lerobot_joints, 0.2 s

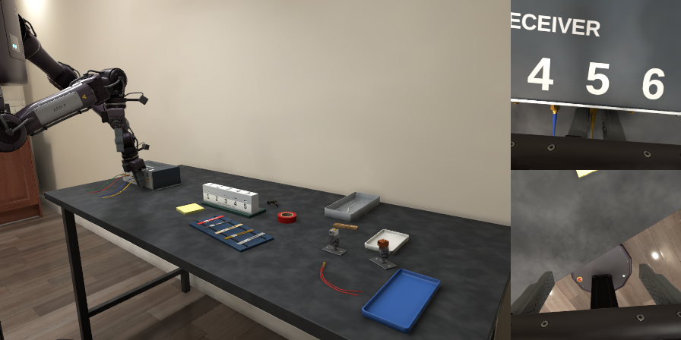R joints 5 -2 -39 109 3 -114 36, 375 12 254, 0 0 -100, 0 -100 0, 110. L joints 37 58 -81 76 -33 -24 122, 439 407 26, 23 12 -97, 46 -89 0, 14. Torso joints 930. Base. Camera 388 -1187 406, 35 91 -21, 93 -36 -3
{"right_j1.pos": 4.6, "right_j2.pos": -2.3, "right_j3.pos": -38.8, "right_j4.pos": 109.3, "right_j5.pos": 2.7, "right_j6.pos": -114.2, "right_j7.pos": 36.4, "right_grip.pos": 100, "left_j1.pos": 37.2, "left_j2.pos": 58.4, "left_j3.pos": -81.4, "left_j4.pos": 76.4, "left_j5.pos": -33.5, "left_j6.pos": -24.1, "left_j7.pos": 122.5, "left_grip.pos": 13, "t1.pos": 930.4, "forward.pos": 0.0, "left.pos": 0.0, "turn_left.pos": 0.0}

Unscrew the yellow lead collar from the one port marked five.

{"right_j1.pos": 4.6, "right_j2.pos": -2.2, "right_j3.pos": -38.9, "right_j4.pos": 109.4, "right_j5.pos": 2.7, "right_j6.pos": -114.3, "right_j7.pos": 36.5, "right_grip.pos": 100, "left_j1.pos": 36.8, "left_j2.pos": 60.3, "left_j3.pos": -81.1, "left_j4.pos": 77.7, "left_j5.pos": -33.1, "left_j6.pos": -23.5, "left_j7.pos": 122.1, "left_grip.pos": 13, "t1.pos": 930.5, "forward.pos": 0.0, "left.pos": 0.0, "turn_left.pos": 0.0}
